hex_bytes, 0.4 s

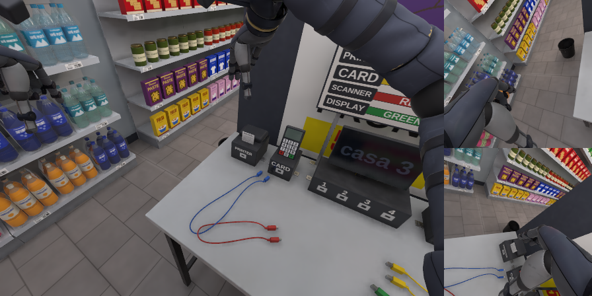R 42 173 446, 0 100 0, -21 0 98, 96, tips 15 -12 123, 21 106 124, 4 106 125, -13 107 122, -28 104 102. L -343 183 337, 0 100 0, 21 0 -98, 71, tips 15 12 123, 15 -104 124, 6 -44 74, -10 -40 67, -21 -39 60. Base. Head -12 40. Camera 632, 0 64 77, 100 0 0

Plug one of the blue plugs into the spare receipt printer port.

7F07F980180080080000080080080080080080080080080080080080080080080080C7FF8098008008004258008008008008008008008008008008008008008008007FD800609800800
